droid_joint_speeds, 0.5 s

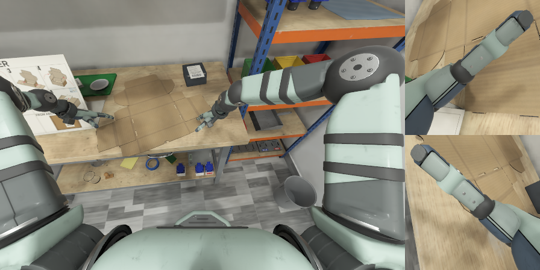R joints 125 11 41 98 27 -12 -36, 506 -35 923, -22 -11 -97, 77 60 -24, 81, tips 103 2 27, 23 121 82, 4 129 85, -14 121 82. L joints 126 24 -40 74 -49 -33 -30, 493 463 934, -30 5 -95, -87 40 29, 81, tips 103 -3 28, 23 -121 81, 4 -128 86, -15 -121 82. Torso joints 722. Base. Head 0 56. Camera 126 2 1442, 56 0 -83, 0 -100 0

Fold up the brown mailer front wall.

[-0.10, 0.04, 0.00, 0.05, -0.02, 0.12, -0.04, 0.00, 0.000, 0.000, 0.000, 0.001, 0.005, -0.006, -0.002, -0.005, 0.007, 0.000, 0.000, 0.000, -0.06, -0.02, -0.02, 0.13, 0.02, 0.15, -0.08, 0.00, 0.000, 0.000, 0.000, 0.000, 0.000, 0.000, 0.000, 0.000, 0.000, 0.000, 0.000, 0.000, 0.001, 0.000, 0.000, 0.000, 0.00, 0.00]
